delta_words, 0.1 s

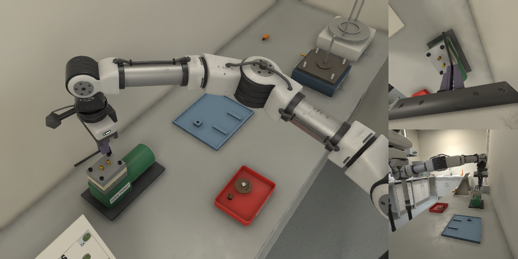R -205 699 551, 1 100 0, -61 1 80, 4. Base. Camera 866, 2 75 66, 100 -3 0

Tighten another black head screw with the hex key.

R left 1 tipaway 0 close 4 B500500500
